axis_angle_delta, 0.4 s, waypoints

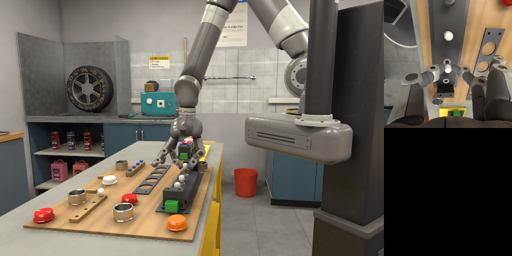R 405 204 96, 4 4 -100, 67 74 5, 13, tips 0 -20 175, 30 106 172, 0 17 177, -30 94 176. Base. Camera -387 689 369, 83 -54 -15, -55 -84 -1

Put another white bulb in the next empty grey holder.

position: 0.0 0.0 -0.2; rotation: -0.73 -0.01 0.68 0.1; gripper: 0.0; thumb: 0.0 1.2 -0.4; index: 0.0 0.2 -0.2; middle: 0.0 -1.8 -0.7; ring: 0.0 0.0 0.0
base: 0.0 0.0 0.0
